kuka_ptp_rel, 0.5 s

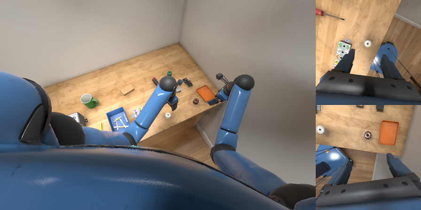R joints 4 17 100 12 -106 119, 563 -205 226, 20 18 -96, 87 -49 8, 94. L joints -23 8 111 2 -111 166, 455 48 211, 11 -8 -99, -61 -79 0, 70. Torso joints 803. Camera 91 17 908, 43 12 -89, 27 -96 0

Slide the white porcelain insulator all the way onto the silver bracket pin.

R: PTP_REL {A1 0.03, A2 -0.34, A3 -0.43, A4 -0.05, A5 0.75, A6 -0.19}
L: PTP_REL {A1 -0.02, A2 -0.32, A3 -0.53, A4 -0.01, A5 0.86, A6 -0.01}
SET_torso({t1 -45.7})
